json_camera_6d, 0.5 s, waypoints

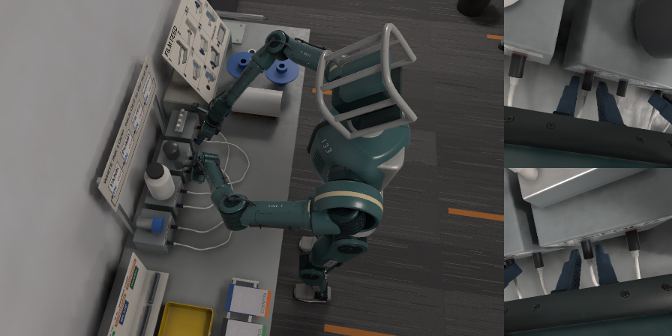R -209 -116 1757, -47 50 73, 16 -76 63, 22. L -231 12 1686, -40 15 90, 14 -96 23, 26. Base. Camera 1532, 0 -49 -87
{"right": {"position": [-0.209, -0.116, 1.757], "rotation": [-0.868, -0.408, -0.283, 0.155, -0.764, 0.627], "gripper": 0.022}, "left": {"position": [-0.231, 0.012, 1.686], "rotation": [-0.903, -0.221, -0.368, 0.144, -0.964, 0.226], "gripper": 0.026}, "base": [0.000, 0.000, 0.000]}

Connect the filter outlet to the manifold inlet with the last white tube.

{"right": {"position": [-0.202, -0.121, 1.750], "rotation": [-0.868, -0.409, -0.282, 0.157, -0.764, 0.626], "gripper": 0.030}, "left": {"position": [-0.225, 0.011, 1.679], "rotation": [-0.903, -0.221, -0.368, 0.143, -0.964, 0.226], "gripper": 0.030}, "base": [0.000, 0.000, 0.000]}
